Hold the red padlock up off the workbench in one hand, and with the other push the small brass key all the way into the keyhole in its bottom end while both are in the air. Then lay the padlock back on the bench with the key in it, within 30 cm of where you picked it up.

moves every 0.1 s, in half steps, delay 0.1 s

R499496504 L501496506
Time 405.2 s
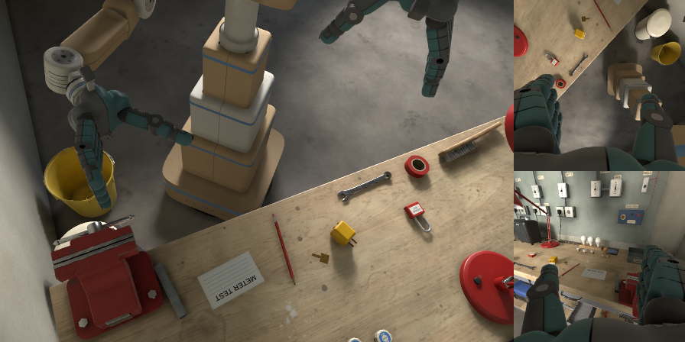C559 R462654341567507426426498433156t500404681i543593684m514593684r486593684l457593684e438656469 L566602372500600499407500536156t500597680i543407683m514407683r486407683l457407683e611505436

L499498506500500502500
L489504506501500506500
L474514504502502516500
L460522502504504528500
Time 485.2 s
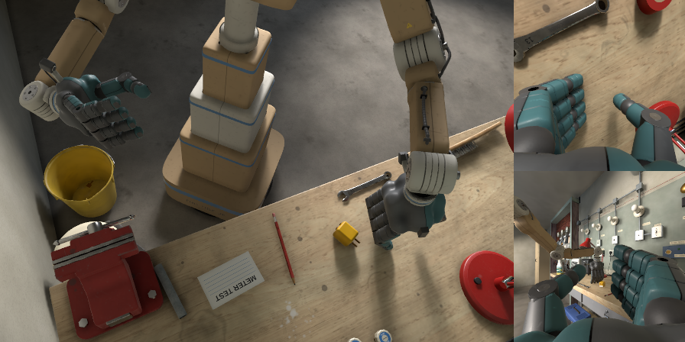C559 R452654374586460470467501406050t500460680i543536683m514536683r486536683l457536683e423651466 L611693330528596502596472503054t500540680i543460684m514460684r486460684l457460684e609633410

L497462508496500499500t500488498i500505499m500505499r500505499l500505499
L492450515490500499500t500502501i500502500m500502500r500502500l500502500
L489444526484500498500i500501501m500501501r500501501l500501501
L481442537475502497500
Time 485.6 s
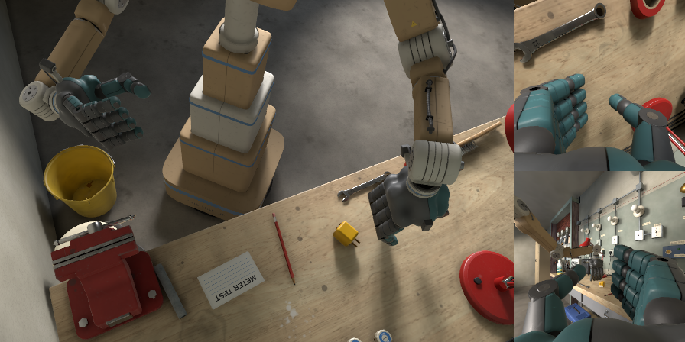C559 R452654374586460470467501406050t500460680i543536683m514536683r486536683l457536683e423651466 L610687331529596499596471504043t500532679i543464683m514464683r486464683l457464683e613631412

L474444546471502498500
L469446553471502496500t500503500
L469454553473502496500
L476468542479502497500
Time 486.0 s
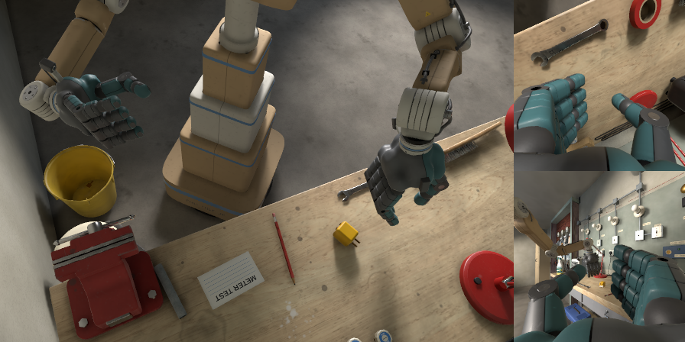C559 R452654374586459470467501405050t500460680i543536683m514536683r486536683l457536683e423651466 L605675340532592479595470509049t500538680i543464684m514464684r486464684l457464684e625629424

L486478526488502498500
L493488511
hold
L498496502
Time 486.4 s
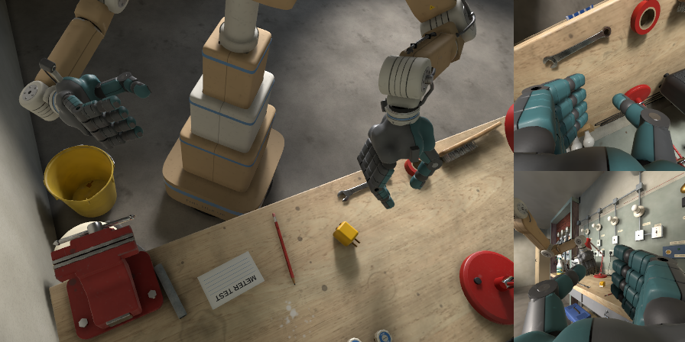C559 R452654374586460470467501406050t500460680i543536683m514536683r486536683l457536683e423650466 L602670345533589468594468511050t500539680i543464684m514464684r486464684l457464684e629628431

hold
hold
R499496504
L495496505498496502500
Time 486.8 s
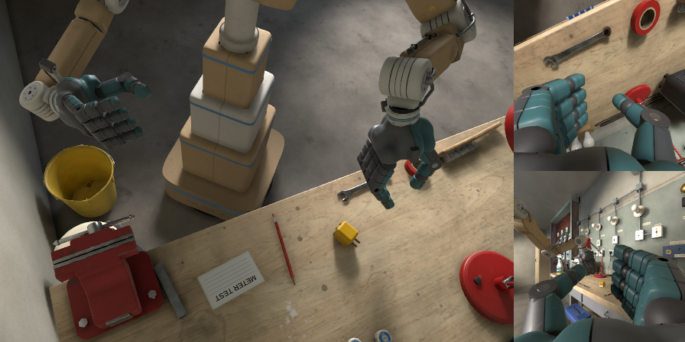C559 R452654374586460470467501406050t500460680i543536683m514536683r486536683l457536683e423651466 L601670345533589468594469511050t500539680i543464684m514464684r486464684l457464684e629628430

L485498506497492506500
L469500508497486510500
L451500511496478517500
L433502511493470525500
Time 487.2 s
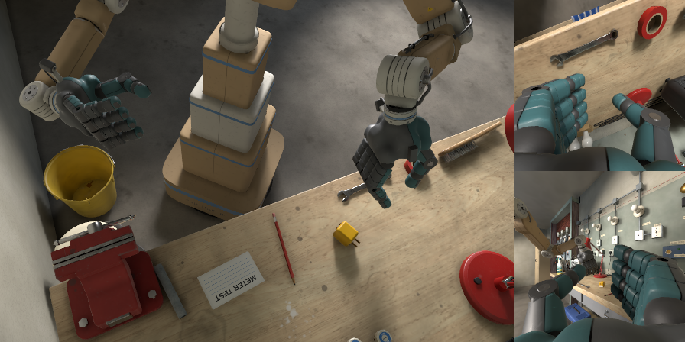C559 R452654374586460470467501406050t500460680i543536683m514536683r486536683l457536683e423650466 L598671346531590469595473517050t500539680i543464684m514464684r486464684l457464684e627630430

L419502513492464529500
L416504518493462533500
L414504518493460533500
L414506518493460533500
